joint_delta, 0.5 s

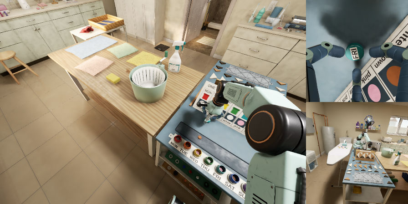R joints -20 47 68 -4 56 25, 564 214 27, -1 0 -100, 100 -5 -1, 47, tips 0 -32 132, 27 16 133, -28 16 132. Torso joints 202. Base. Camera 38 256 665, 51 38 -77, 60 -80 0

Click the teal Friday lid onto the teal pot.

R503503527499469499501t500500500i500500500m500500500 B500500500
